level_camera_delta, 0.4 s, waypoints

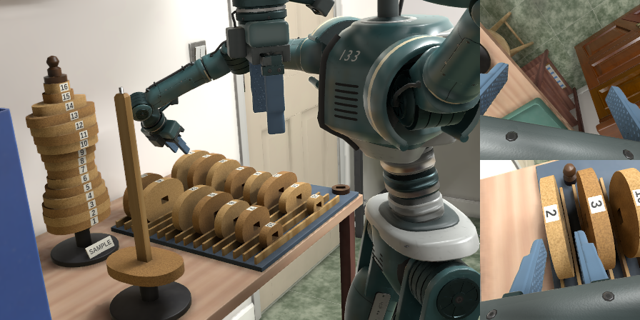R -213 491 1668, 38 75 53, 81 0 -58, 33. L 22 186 767, 0 100 0, 13 0 -99, 110. Base. Camera 654, -2 31 95, 100 8 0

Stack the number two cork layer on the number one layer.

R508541521499500500500 L500500500 B500500500
